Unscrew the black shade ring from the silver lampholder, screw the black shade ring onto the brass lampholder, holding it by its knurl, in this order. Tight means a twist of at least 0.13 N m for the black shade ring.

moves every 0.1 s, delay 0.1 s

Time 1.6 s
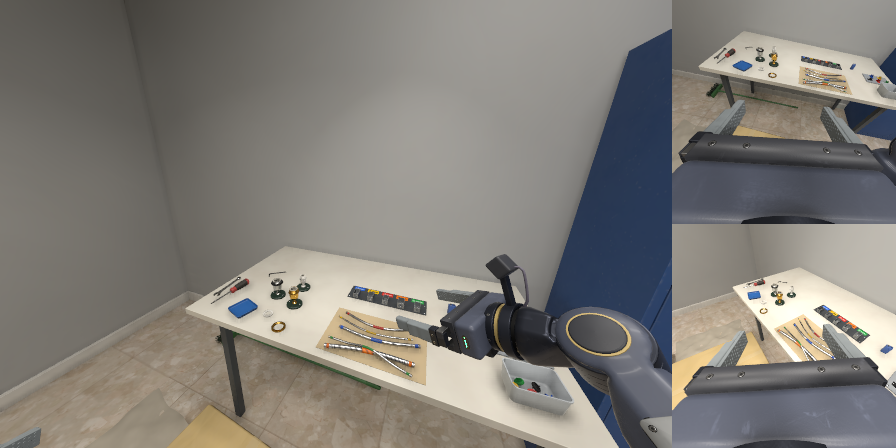C517 R539570342450537578582491557110e559570222 L417587295528535589596494473110e434557173 E466517

hold
R500498500 L500498500
R500494500e500494500 L500494500e500494500
R500489501e500488500 L500489500e500488500
R500484501e500482500 L500483501e500482500
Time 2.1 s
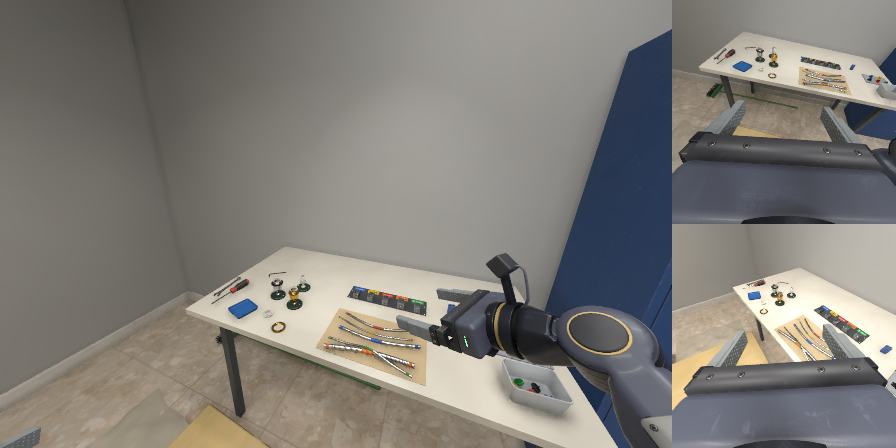C517 R539570342450537578582491557110e559569222 L417586295528535589596494473110e434557173 E466517

R500479500e500480500 L500479501e500480500
R500474500e499478501 L500475500e501479500
R500474500e499477501 L500474500e501479500
R500477500e500479501 L499476500e500479500
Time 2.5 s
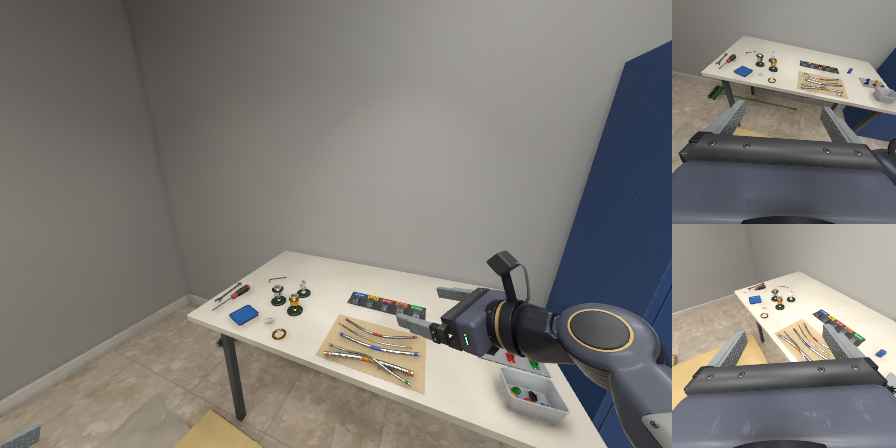C517 R539569342450537578582491557110e558569223 L417585295528535589596494473110e435557173 E466517

R500478500e500479500 L500478500e500479500
R500480500e500480500 L500481500e500479500
R500480501e500479500 L500480500e500479500
R500479501e500479500 L500479501e500479500
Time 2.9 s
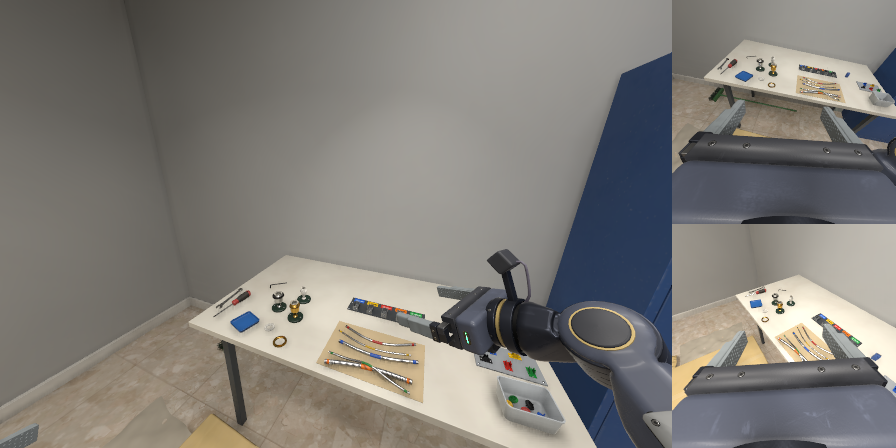C517 R539569342450537578582491557110e558569223 L417585295528535589596494473110e435557173 E466517

R500480500e500479500 L500479501e499479500
R500480500e500479499 L500480500e500479500
R500478500e500479500 L500479500e500478500
R500478500e500479500 L500478500e500479500
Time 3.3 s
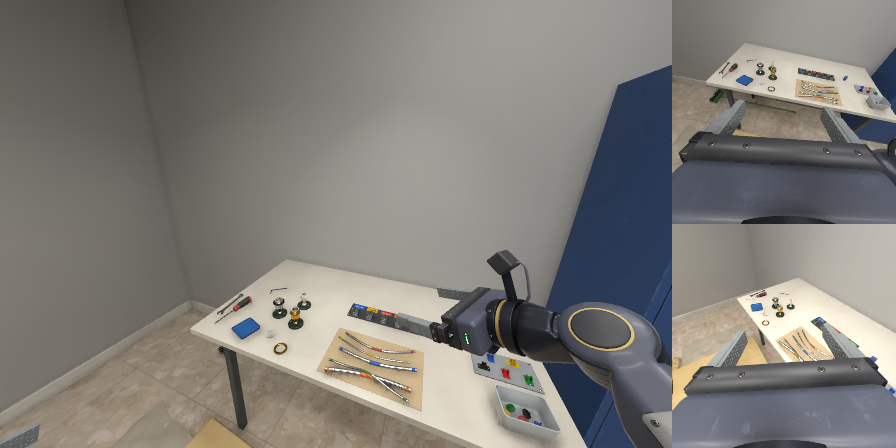C517 R540569342450537578582491557110e558569223 L417585295528535589596494473110e435557173 E466517

R499479500e500479500 L500478500e500479500
R499480500e500479500 L500480500e500479500
R500479501e500479500 L500480500e500478500
R500479501e500479500 L500479501e500479500
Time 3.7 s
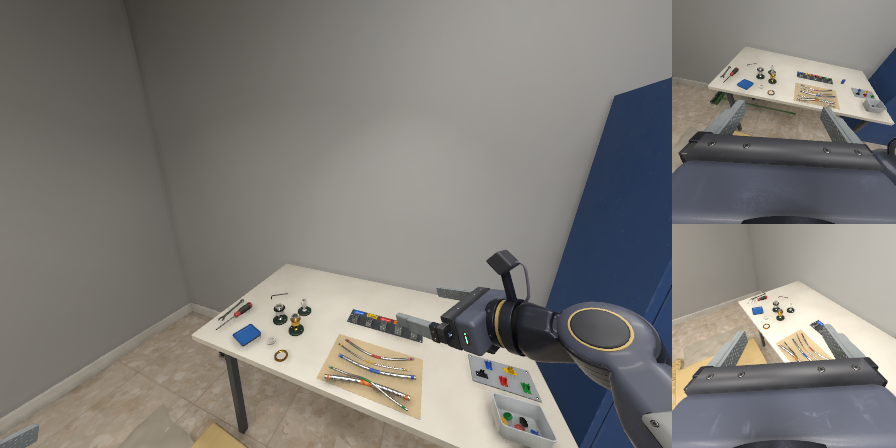C517 R539569342450537578582491557110e558569222 L417585295528535589596494473110e435557173 E466517

R500479501e500479500 L500478501e500479500
R500479500e500479500 L500479500e500479500
R500482500e501480499 L500482500e499479500
R500487500e502483498 L499487500e499480500
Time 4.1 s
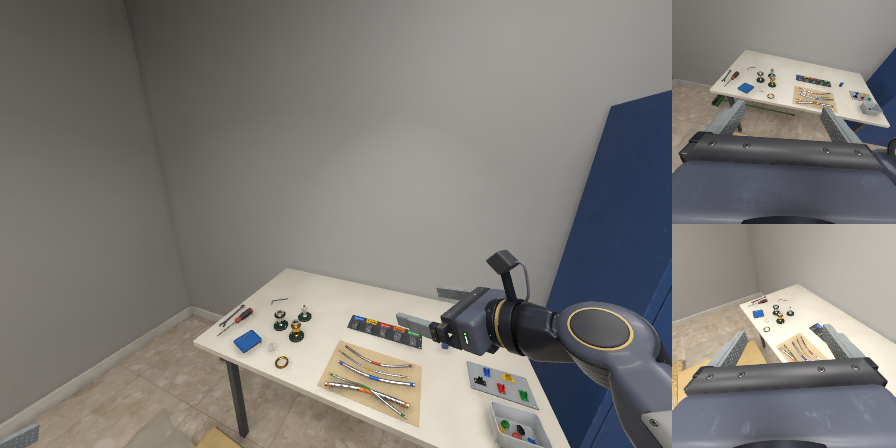C517 R539570342450537578582491557110e559570222 L417586295528535589596494472110e434558173 E466517

R500493500e501490499 L499493501e499488501
hold
hold
hold
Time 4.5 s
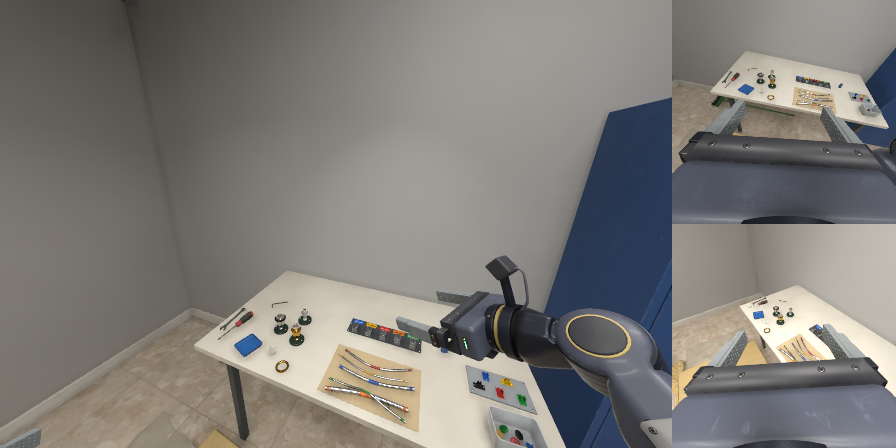C517 R539570342450537578582491557110e559570222 L417587296528535589596494473110e434557173 E466517

hold
R500499501 L500499500 B500499497
B502494488
B503487474
B505479459
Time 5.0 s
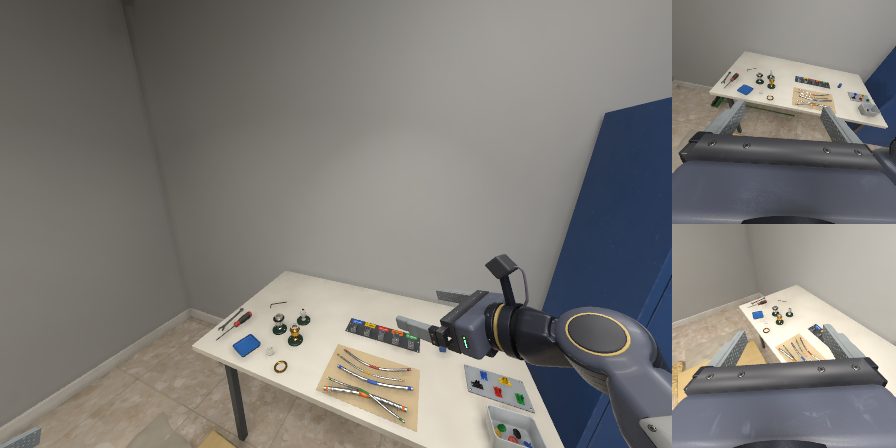C517 R539570343450537578582491557110e559570223 L417587296528535589596494473110e435557174 E466517

B506473448
B507467437
L501500501 B508464430
B508463427
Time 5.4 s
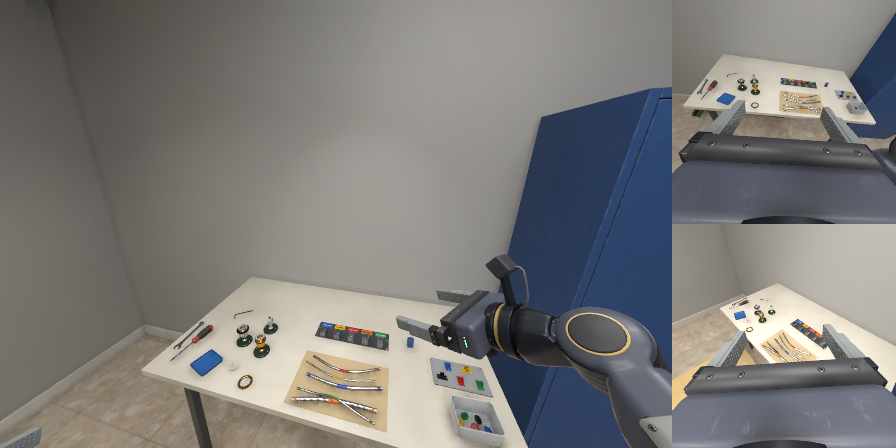C517 R539570343450537578582491557110e560569222 L417587296528535589596494472110e434557177 E466517

B508462426
B507463428
B507466434
B506471443
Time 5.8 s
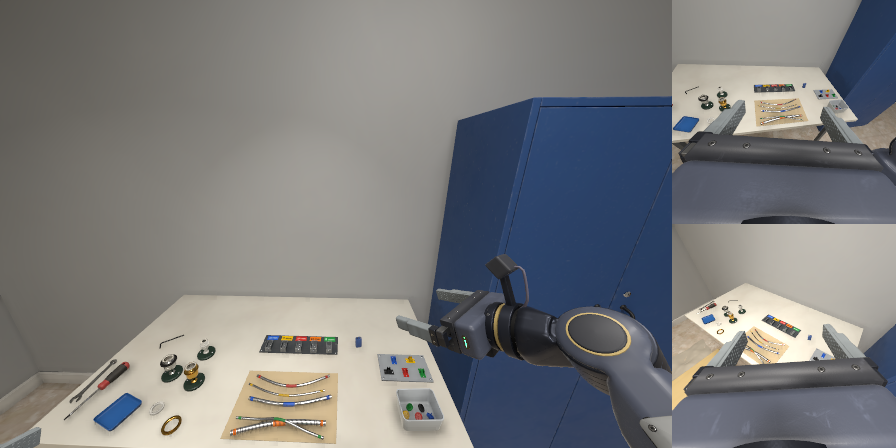C517 R539570342450537578582492557110e560569222 L417587295528536589596494473110e434557175 E466517

B505477454
B504484467
B502491482
B504497491
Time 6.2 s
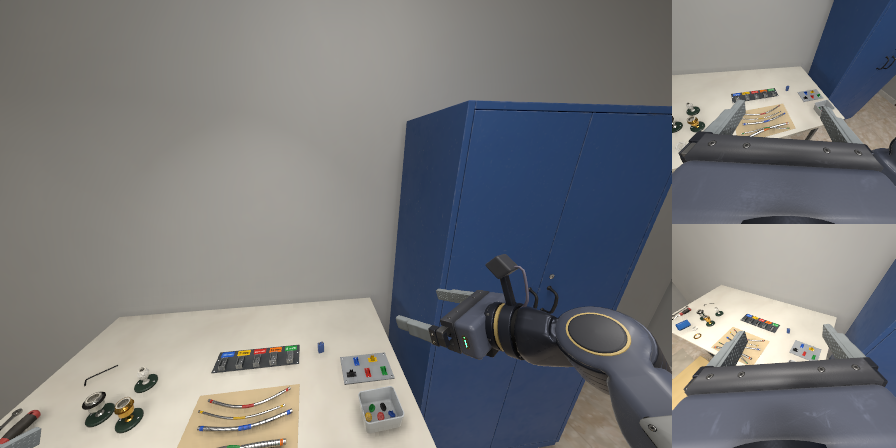C517 R539570342450537578582492557110e559569222 L417587295528536589596494473110e434557173 E466517

B511501487
B523502473
B535502458
B545502447
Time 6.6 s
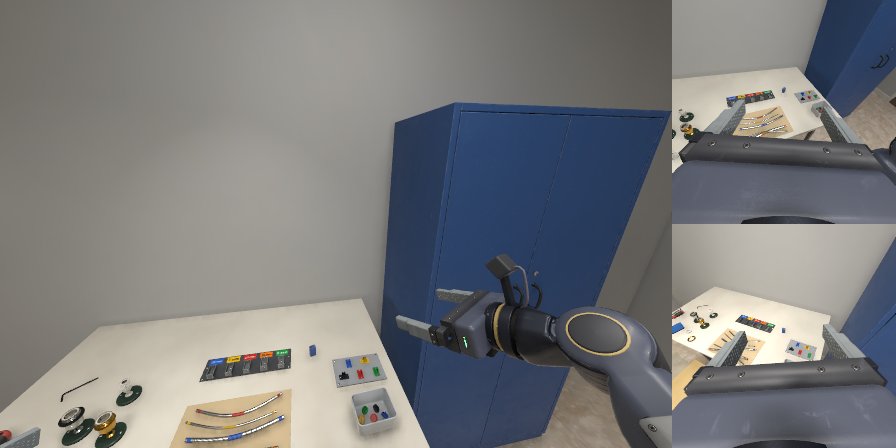C517 R539570343450537578582491557110e558569223 L417586296528535589596494473110e434557174 E466517

B554503436
B558502430
B561502426
B562502425
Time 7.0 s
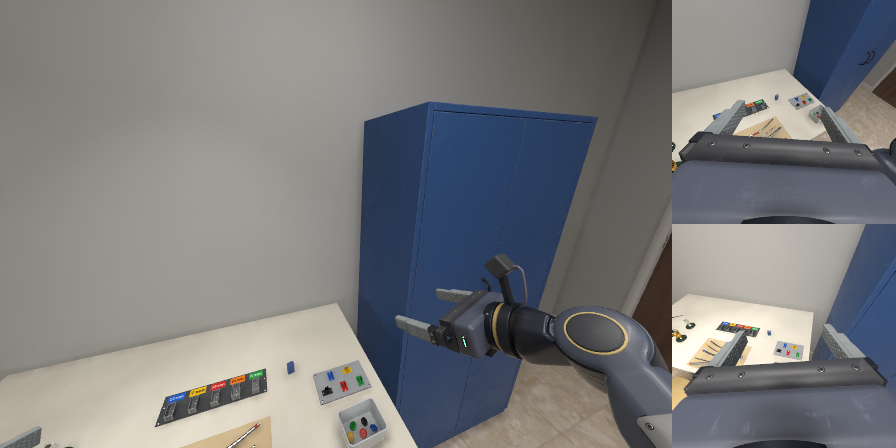C517 R539570343450537578582491557110e557570223 L417587296528535589596494473110e431557178 E466517

B559502428
B553502436
B547502444
B537502455
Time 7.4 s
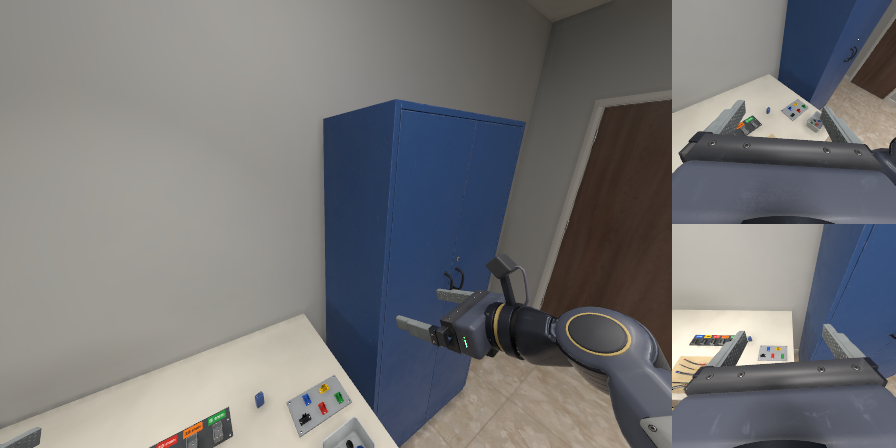C517 R539570342450537578582491557110e558569222 L417587295528535589596494472110e432557176 E466517

B526502468
B514501483
hold
hold
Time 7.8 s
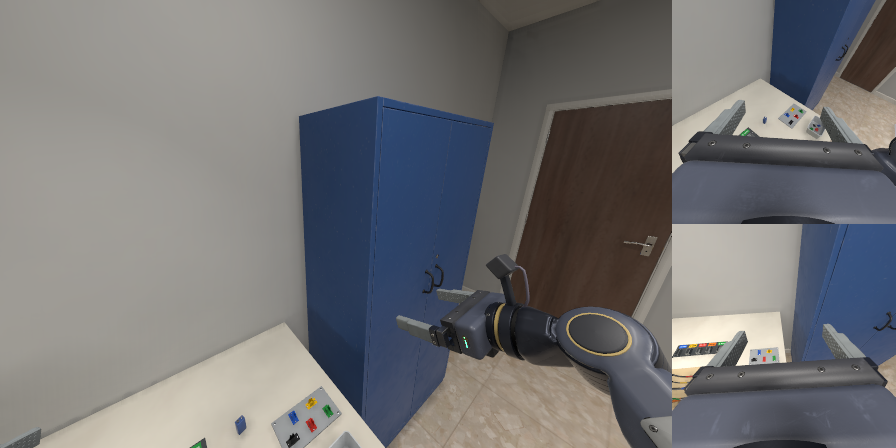C517 R540570342450537578582491557110e560570221 L418587295528535589596494472110e435557172 E466517

hold
hold
hold
hold
